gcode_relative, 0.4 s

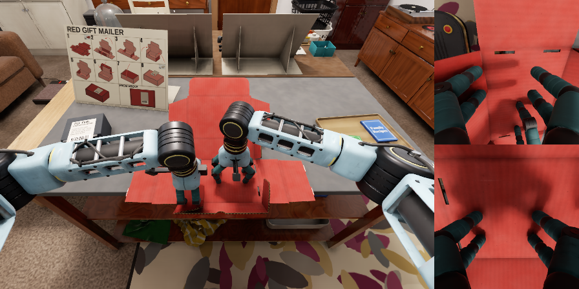R 458 -45 797, 0 0 -100, -1 100 0, 63, tips 19 -39 131, 19 41 131, -19 39 131, -19 -39 131. L 405 71 823, 17 -2 -98, 98 1 17, 62, tips 19 39 131, 19 -39 131, -19 -38 131, -19 39 131. Base. Head 0 49. Camera 129 0 1312, 66 0 -75, 0 -100 0

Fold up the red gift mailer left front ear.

T1 G91 G1 X0.0 Y0.1 Z13.9 A0.0 B0.0 C0.0 S64.9
T1 M100 (middle) 0.0 1.4 0.5
T2 G91 G1 X-4.0 Y-2.4 Z64.9 A-0.5 B0.0 C1.6 S62.1
T2 M100 (middle) 0.0 -1.0 -0.3
